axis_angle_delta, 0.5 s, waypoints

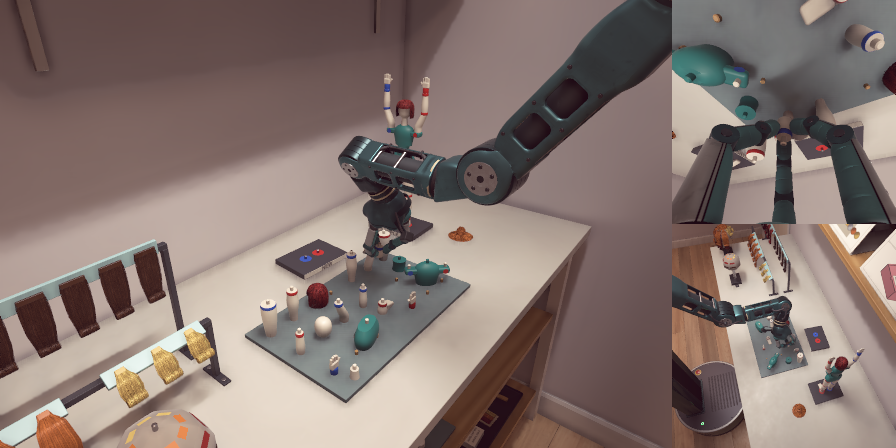R 544 -61 91, 27 -16 -95, 82 56 14, 14, tips 0 -14 150, 14 8 151, -13 8 151. Base. Camera -10 674 596, 61 -66 -44, -74 -67 -2

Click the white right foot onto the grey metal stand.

position: 4.8 -0.7 2.9; rotation: 0.11 -0.34 -0.94 38.9; gripper: 0.0; thumb: 0.0 1.7 -1.0; index: -2.6 -1.5 -1.8; middle: 2.4 -1.4 -1.7
base: 0.0 0.0 0.0
